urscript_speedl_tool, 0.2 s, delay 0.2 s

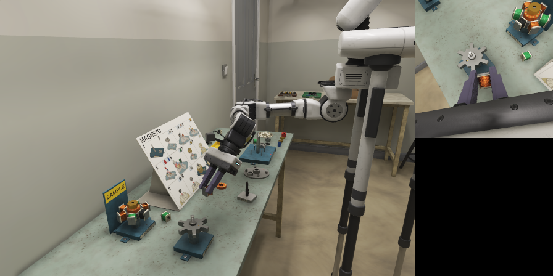R -18 401 735, -54 73 -42, -65 -5 76, 21. Base. Camera 551, -1 31 95, 100 4 0

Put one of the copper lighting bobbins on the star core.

speedl(in_tool([0.032, -0.041, 0.079, 0.00, -0.07, 0.03]), a=5)
rq_move(255)
set_base([0.000, 0.000, 0.00])
